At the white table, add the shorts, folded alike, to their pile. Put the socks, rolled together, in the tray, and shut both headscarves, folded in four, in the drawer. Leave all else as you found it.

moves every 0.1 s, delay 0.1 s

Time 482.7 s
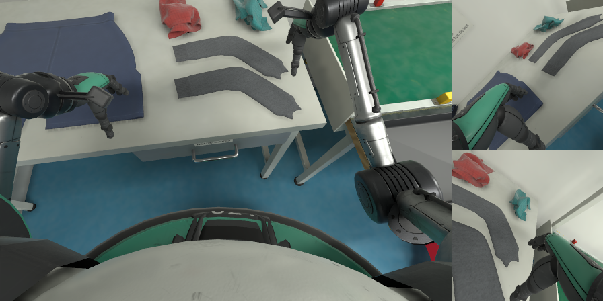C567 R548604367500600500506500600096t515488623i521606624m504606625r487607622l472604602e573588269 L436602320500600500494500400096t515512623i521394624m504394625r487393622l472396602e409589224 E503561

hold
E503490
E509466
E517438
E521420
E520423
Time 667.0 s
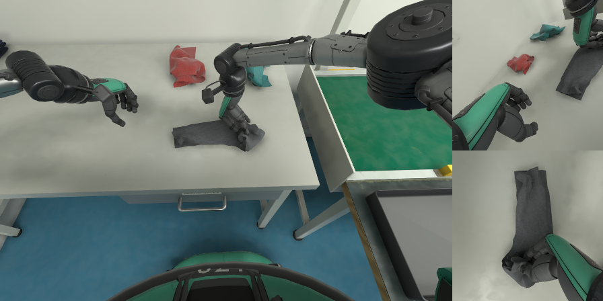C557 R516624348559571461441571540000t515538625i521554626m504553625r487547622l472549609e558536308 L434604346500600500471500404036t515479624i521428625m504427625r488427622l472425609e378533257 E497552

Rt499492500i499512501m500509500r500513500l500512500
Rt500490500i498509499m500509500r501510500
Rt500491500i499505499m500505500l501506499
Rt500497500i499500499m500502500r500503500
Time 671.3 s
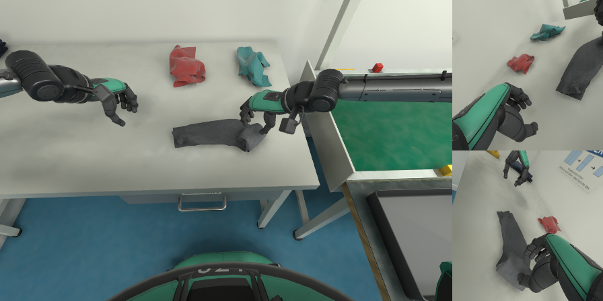C557 R523612344489599509422486561038t515521624i521573625m504573625r487574622l472576609e610532284 L434604346500600500471500404036t515479624i521428625m504427625r488427622l472425609e378533257 E497552

R505515497507506509500
R504517498506503506500
R502517499504501504500
R502517499503500503500
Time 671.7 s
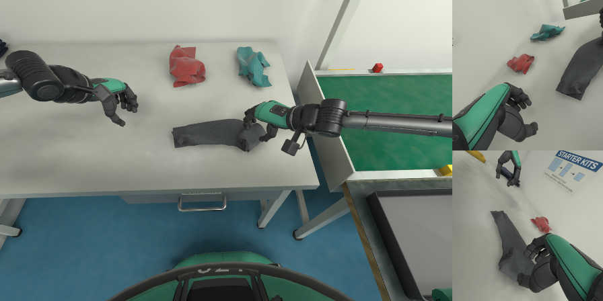C557 R524618343480596519429472565038t515520624i521573625m504573625r487574622l472576609e615542277 L434604346500600500471500404036t515479624i521428625m504427625r488427622l472425609e378533257 E497552

R501516499
R500516499501500501500
R499513500
R500511500
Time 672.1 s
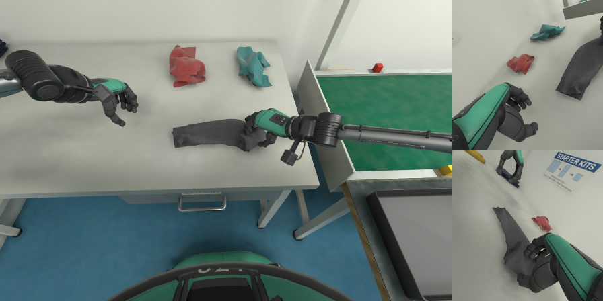C557 R524625343477595521429469564038t515520624i521573625m504573625r487574622l472576609e615549275 L434604346500600500471500404036t515479624i521428625m504427625r488427622l472425609e378533257 E497552

hold
hold
R500504500
hold
Rt500498500
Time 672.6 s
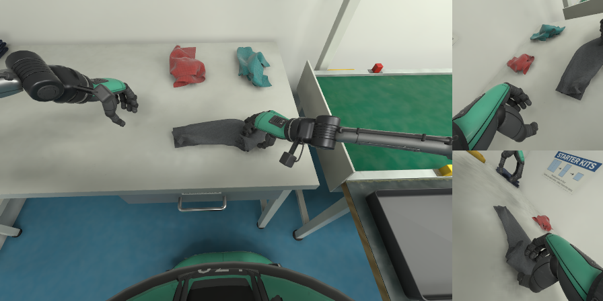C557 R524626343477595521429469564037t515522624i521573625m504573625r487574622l472576609e614550275 L434604346500600500471500404036t515479624i521428625m504427625r488427622l472425609e378533258 E497552

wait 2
R500503501t500501501i500497500m500497500r500496500l500496500
Rt500503501i500495500m500495500r500494500l500494500
R499503502r500494500
Rt500504500i500495500m500495500r500494500l500495500
R498503502t500504500i500495500m500495500r500494500l500495500
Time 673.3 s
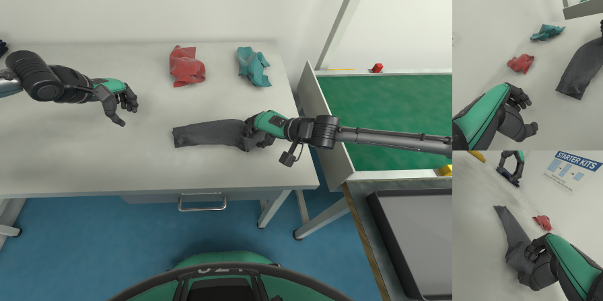C557 R524626344477595521429469564029t515525624i521569625m504569625r487568622l472570609e614550275 L434604346500600500471500404036t515479624i521428625m504427625r488427622l472425609e378533258 E497552

R498502502t500504500i500495500m500495500r500494499l500495500
Rt500504500i500495500m500495500r500493499l500495500
R499501501t500504500i500494500m500495500r500494500l500495500
R499501501t500504500i500494500m500495500r500495500l500495500
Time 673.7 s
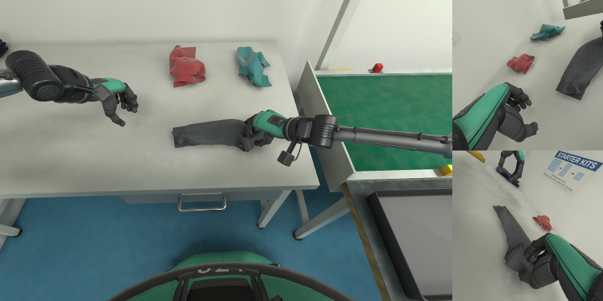C557 R523626344477595521430469564020t515529624i521564626m504563625r487561621l472564609e614550276 L434604346500600500471500404036t515479624i521428625m504427625r488427622l472425609e378533257 E497552

R499501501t500505500i500494500m500495500r500495500l501495500
R499500501t500505500i500493500m500495500r501494500l501495500
R499500501t499506500i500492499m500495500r501494500l500496500
R499501501t499507500i499491499m500494500r500494500l500496500
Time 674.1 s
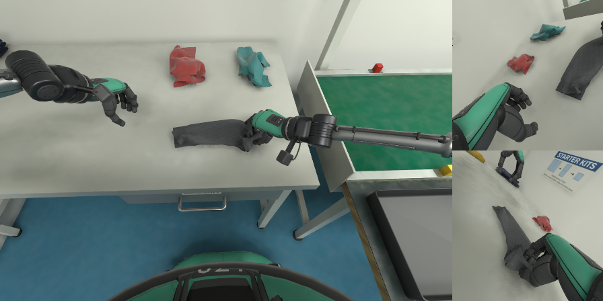C557 R523626345477595521430469564012t516531625i522559627m504559626r487555622l473558609e613551276 L434604346500600500471500404036t515479624i521428625m504427625r488427622l472425609e378533257 E497552

R499501501t500509499i499491498m500494499r500494499l500496500
R500501501t500504499i499496499m500493499r500494499l500495500
Rt500504498m500493499l500495500
Rm500493499l500496500
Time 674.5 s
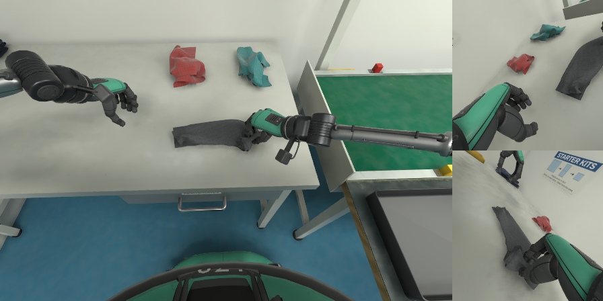C557 R522625345477595521430469564009t515531626i521556627m504554627r487549622l472552609e613551277 L434604346500600500471500404036t515479624i521428625m504427625r488427622l472425609e378533257 E497552

Rt500514497i500492498m500496498
Rt502526492i499486495m501494496
Rt503537485i499480492m501491494
Rt504539482i498478490m501489494
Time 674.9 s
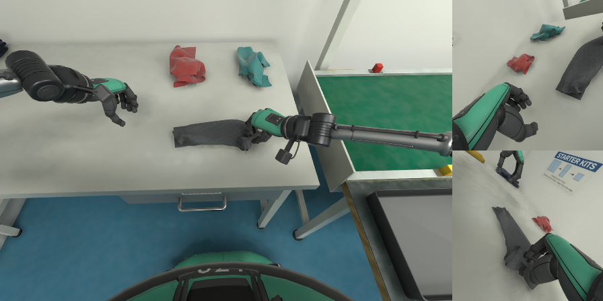C557 R522625345477595521430469564005t515534625i521556627m504554626r487547622l472549609e613551277 L434604346500600500471500404036t515479624i521428625m504427625r488427622l472425609e378533257 E497552

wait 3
R501502500
hold
R500501500499499499500 L499500500
R499499501498498497500 L497499499
R497496502495497494500 L494499498500499500500
R495492503492496491500 L490499496
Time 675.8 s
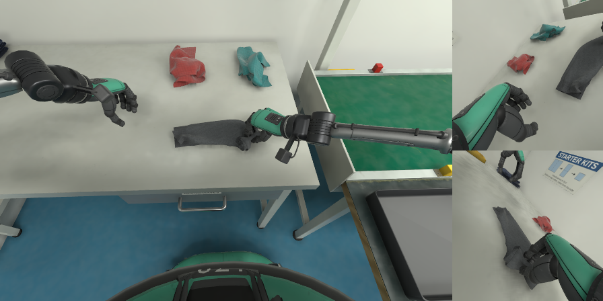C557 R522625345478596520428470563005t515535625i522555627m503554626r487548622l472549609e612549278 L434604346500600500471500404036t515479624i521428625m504427625r488427622l472425609e378533257 E497552

R495489504491495488500 L487499495500498500500
R495488505491494487500 L486499494500497500500
R495489506491493486500e468456529 L487499494
R493490506492492487500e471471522 L487499494500498500500
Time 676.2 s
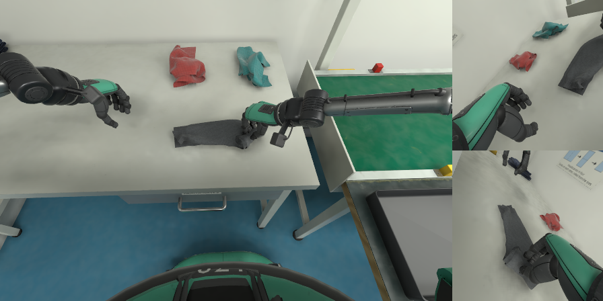C557 R520622346491599508421488561004t516535625i522555627m503553626r487548622l472549609e605533290 L430603344500600500474500404036t515479624i521428625m504427625r488427622l472425609e377532253 E497552

R491491504492491487500e478488515 L487499495500498500500
R490492503492490488500e479496513 L487498495500497500500
R490493503492490488500 L487498495
R490493504493490488500 L487498495500498500500
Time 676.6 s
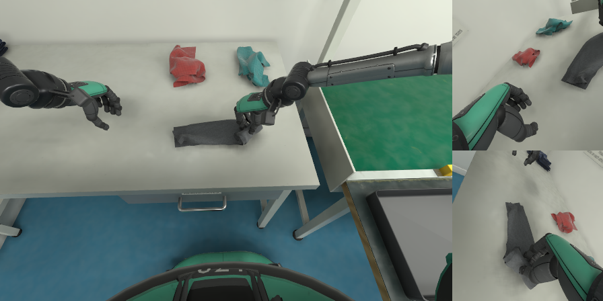C557 R518619348509600497414509551004t516535625i522555626m503553626r487547622l472549609e595526297 L424603342500600500477500403036t515479624i521428625m504427625r488427622l472425609e375532249 E497552

R490494503493490487500 L486499495500498500500
R489495503494490487500 L486499495500498500500
R489498503495490487500 L487499495500498500500
R489500503496490487500 L487499494500497500500
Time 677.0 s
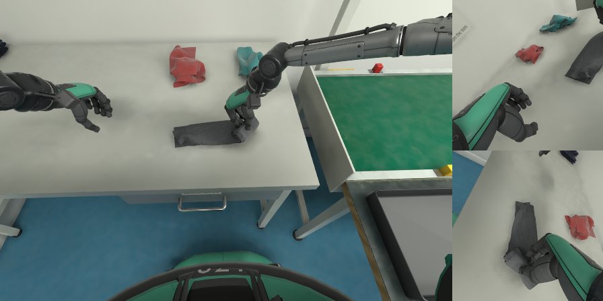C557 R515616349527596490411529537004t516534625i522555626m503552626r487547622l472549609e584525302 L419602340500600500479500402036t515479624i521428625m504427625r488427622l472425609e374532244 E497552

R489501503496490486500 L487499494
R489501503497490486500 L487498494500498500500
R488502503497490486500 L487498495500498500500
R488503502497490487500 L487499495500497500500
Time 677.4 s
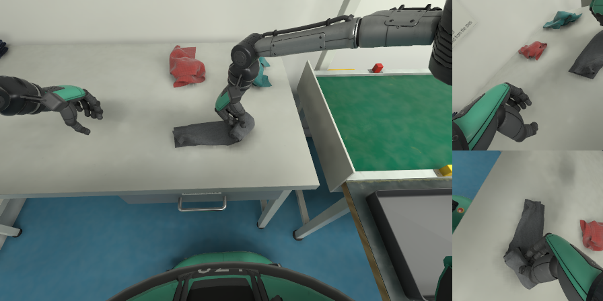C557 R511616350545589489414547522004t517535626i522554626m503552625r487547621l472549609e570527306 L414602338500600500482500402036t515479624i521428625m504427625r488427622l472425609e374532240 E497552

R488505502497490487500e464514503 L487499495
R489508503498489486500e464517500 L487499495500498500500
R489510502499490487500e465519499 L487498495500498500500
R490509501500492490500e471516498 L489498496500498500500
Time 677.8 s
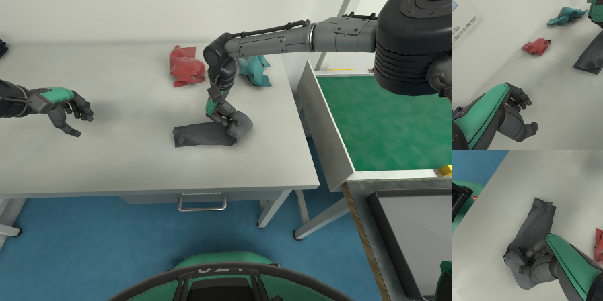C557 R507618351562578493422562508003t517535625i522554626m503552625r487547621l472549609e556532308 L408601336500600500486500401036t515479624i521428625m504427625r488427622l472425609e373532236 E497552

R493506501500494493500e480512497 L493499497
hold
hold
hold
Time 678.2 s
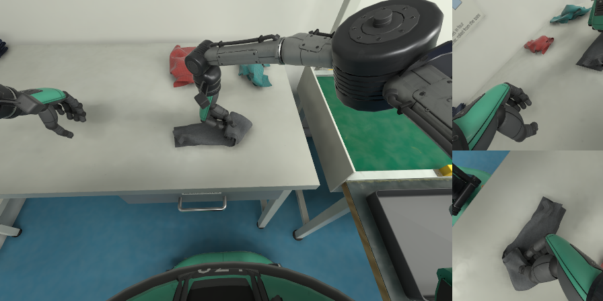C557 R505620352570571498429570501003t517535625i522554626m503552625r487547621l472549609e547536307 L405601334500600500487500401036t515479624i521428625m504427625r488427622l472425609e373532234 E497552

L500499500
hold
R498501499500499499500
R496503498500498499500
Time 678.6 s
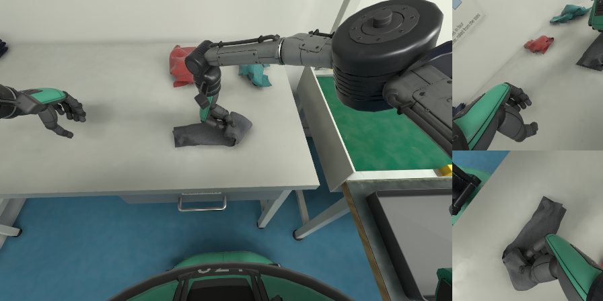C557 R505620352570571499429570501003t517535625i522554626m503552625r487547621l472549609e547536307 L405601334500600500487500401036t515479624i521428625m504427625r488427622l472425609e373532234 E497552

R494504498500497500500
R494504499
R495502499500498500500
R498501499
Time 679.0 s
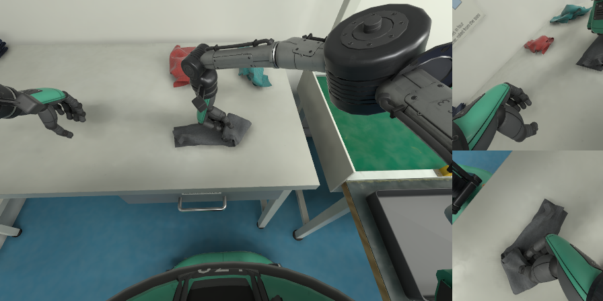C557 R503622352571571501429571499003t517535626i522554626m503552625r487547621l472549609e545537306 L405601334500600500487500401036t515479624i521428625m504427625r488427622l472425609e373532234 E497552

hold
hold
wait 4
Rt502534484i498481492m502492496r500501500l500501500
Rt500520492i499492496m501500498r499508501l498506501
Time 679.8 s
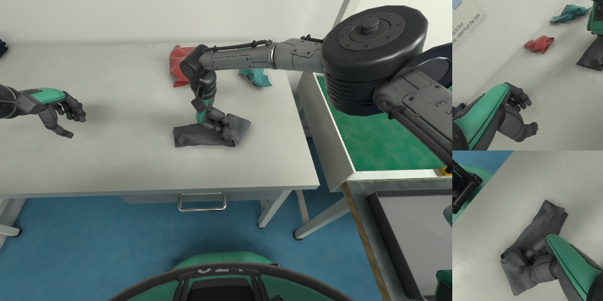C557 R502622352571571502429571499003t517535626i522554626m503552625r487547621l472549609e545538306 L405601334500600500487500401036t515479624i521428625m504427625r488427622l472425609e373532234 E497552

R499499499t498501498i501506499m501510500r500515501l499515501
Rt498492499i503511500m500514500r500517500l500517500
Rt497490500i501510499m500512500r501512500l501511500
R500500500t498490500i501508499r500507500l501507499
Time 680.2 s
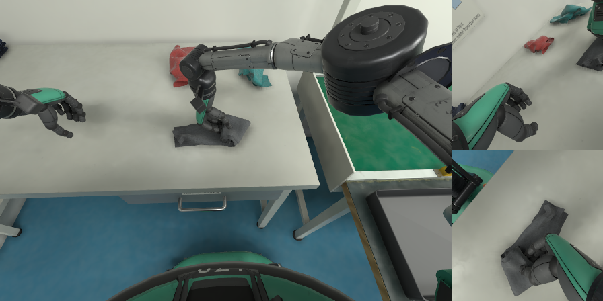C557 R502622351571571502429571499011t516534624i521561626m504561625r487560622l471562610e545538306 L405601334500600500487500401036t515479624i521428625m504427625r488427622l472425609e373532234 E497552

Rt499496500i500502499m500502500r500503500
Rt500499500i500499500
Rt500501500m500499500
Rt500502500i500501500r500499500l501499500
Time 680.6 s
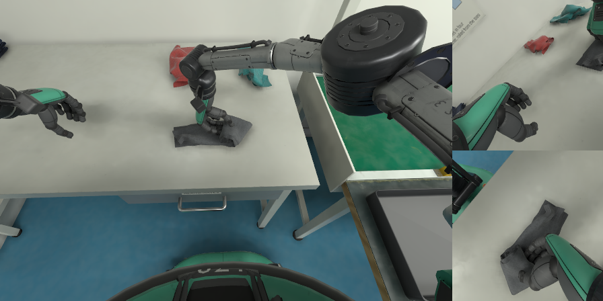C557 R502622351571571502429571499025t515526624i521567625m504567625r487567622l472569609e544538306 L405601334500600500487500401036t515479624i521428625m504427625r488427622l472425609e373532234 E497552

R499499500t501506499i500499500m500499500r500495500l501495500
Rt501510498i500497499m500498499
R499499499t501508498e502503500
Rt500503500r500498500e503505500
R500499499t500499500i500501500l500499500
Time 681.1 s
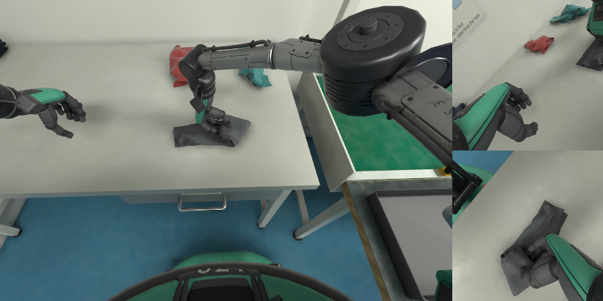C557 R502622351571571502429571499015t516534623i521564625m504565624r487562622l473564609e544538306 L405601334500600500487500401036t515479624i521428625m504427625r488427622l472425609e373532234 E497552

Rt500497501m500500501
hold
Rt500497501
Rr500499500l500499500
Ri500500501
hold
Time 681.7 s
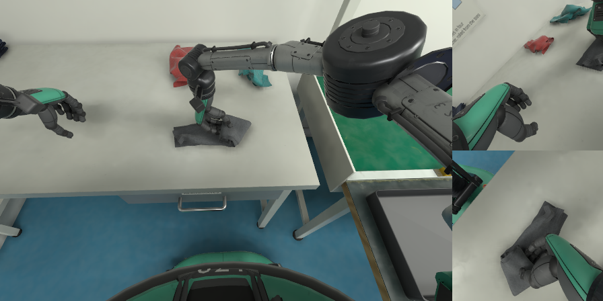C557 R502622351571571502429571499020t515531624i521566625m504565625r487561622l473562609e545539306 L405601334500600500487500401036t515479624i521428625m504427625r488427622l472425609e373532234 E497552

hold
R495499500m500499500r500499500
R490499499l500499500e493507498
R484497498500501502500e492510497
R482495497500501504500e496509498
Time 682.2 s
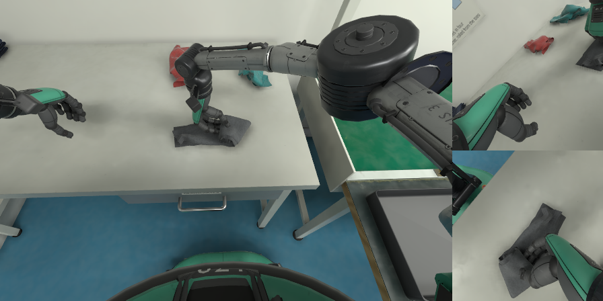C557 R499621351571571501429571499019t515531624i521566626m504564625r487560622l473562609e543540306 L405601334500600500487500401036t515479624i521428625m504427625r488427622l472425609e373532234 E497552

R485487499500503508500e508503500
R491483498500504513500t500497500i500501500m500502500r500507500l500507500
R500480501501505516500
R507483500501505517500l500506500
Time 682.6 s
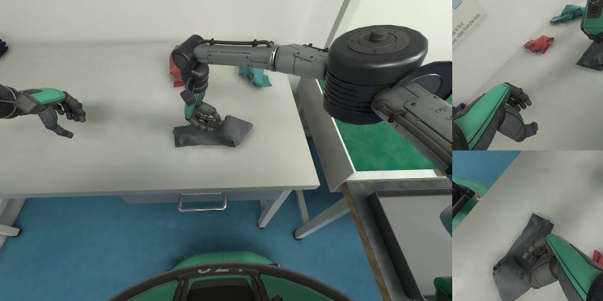C557 R493617350561580499421561502021t515529624i521566626m504565625r487563622l473565609e547542306 L405601334500600500487500401036t515479624i521428625m504427625r488427622l472425609e373532234 E497552

R514486501501506517500m500501500
R518488501502506517500
R519489501502507517500
R519490501502506517500
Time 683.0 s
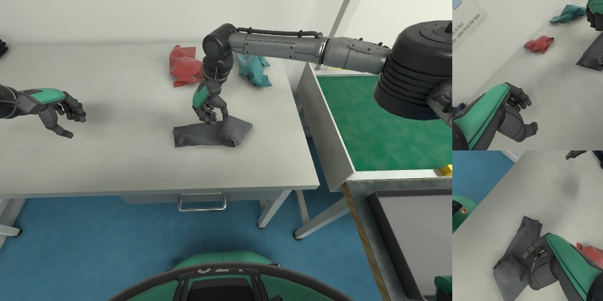C557 R498611351540592498409540510023t515528624i521566626m504566625r487567622l473569609e565540307 L405601334500600500487500401036t515479624i521428625m504427625r488427622l472425609e373532234 E497552

R520490501502506517500
R520490501502506516500e542502485
R520490501502507516500
R519490501502506516500
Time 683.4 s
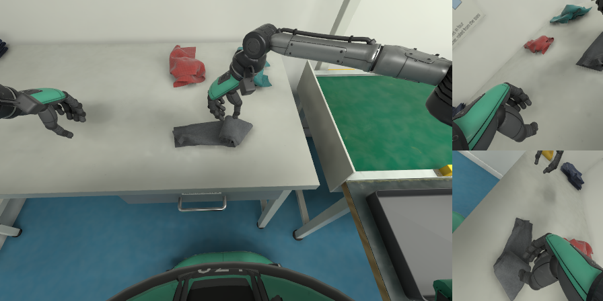C557 R505608351518598498404518519024t515528624i521566626m504566625r487567622l473569609e584541302 L405601335500600500487500401036t515479624i521428625m504427625r488427622l472425609e373532234 E497552

R516492501501505514500
R511494501501503510500
R506497501500502506500 L500500500
R502499500500501502500
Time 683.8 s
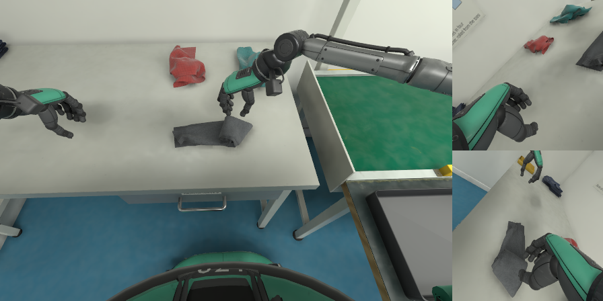C557 R510605352501600500403501525024t515528624i521566626m504566625r487567622l473569609e596544295 L405601335500600500487500401036t515479624i521428625m504427625r488427622l472425609e373532234 E497552

hold
hold
hold
R502503499501502502500t500494500i500505500m500506500r500506500l500506500
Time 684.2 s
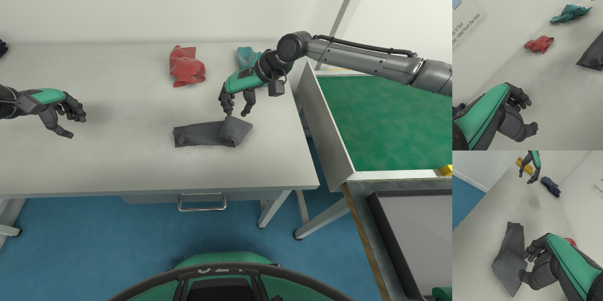C557 R510605352500600500403500526024t515528624i521566626m504566625r487567622l473569609e597544294 L405601335500600500487500401036t515479624i521428625m504427625r488427622l472425609e373532234 E497552

R503506499502505504500t500489500i500510500m500510500r500510500l500510500
R506510498503508507500
R507513497503510510500
R508514497504511511500t500498500
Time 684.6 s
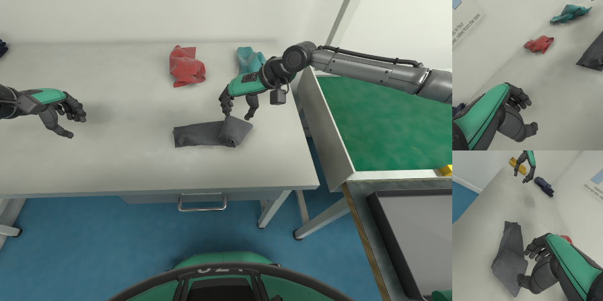C557 R511607352493600503406492533042t515518624i521576626m504576625r487576622l473578609e600545292 L405601335500600500487500401036t515479624i521428625m504427625r488427622l472425609e373532234 E497552

R507515497504511511500
R506515497504508509500
R504516497503505507500
R502515498503503506500
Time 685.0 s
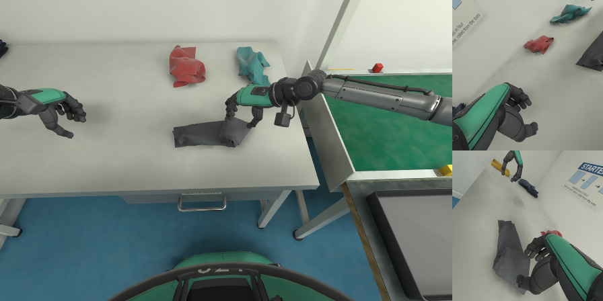C557 R513613351480598510413478544044t515517624i521576626m504576625r487577622l473578609e606550285 L405601335500600500487500401036t515479624i521428625m504427625r488427622l472425609e373532234 E497552

R502516499503503506500e503507494
R502516499503502505500
R501517499502501503500
R500516499
